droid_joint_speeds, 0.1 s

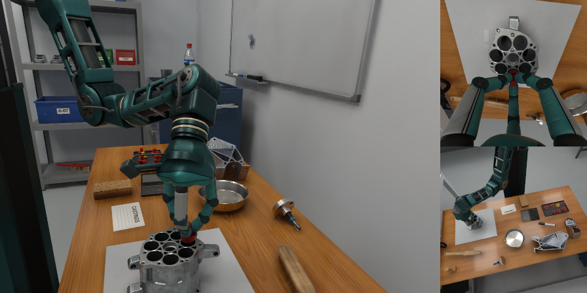R joints 42 19 91 -36 -91 -122, 359 -335 138, 0 0 -100, 29 96 0, 6, tips 0 -11 152, 9 5 152, -11 6 152. Torso joints 708. Base. Camera 332 -762 427, 18 93 -31, 98 -17 3

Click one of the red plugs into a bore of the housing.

[-0.01, -0.01, -0.07, 0.00, 0.06, 0.05, 0.95, 0.000, 0.000, 0.000, 0.000, 0.000, 0.000, 0.000, 0.000, 0.000, 0.000, 0.000, 0.000, 0.00]
